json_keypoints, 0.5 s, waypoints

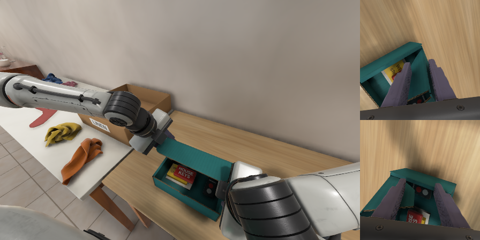R 343 -52 118, 45 -3 -89, -89 7 -45, 56. L 427 174 141, 44 -20 -88, 82 -32 48, 35. Base. Camera 151 30 510, 74 28 -61, 36 -93 0
{"right": {"points": [288.9, -48.6, 224.8, 376.8, -55.1, 135.0, 309.3, -49.9, 100.7]}, "left": {"points": [375.0, 197.1, 246.7, 449.7, 164.7, 154.4, 405.1, 182.3, 128.3]}, "base": [0.0, 0.0, 0.000]}

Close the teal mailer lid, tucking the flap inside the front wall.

{"right": {"points": [287.8, -47.4, 225.8, 376.0, -53.7, 136.2, 308.3, -48.6, 101.6]}, "left": {"points": [372.3, 197.8, 240.9, 441.7, 167.3, 145.2, 405.1, 181.6, 124.4]}}
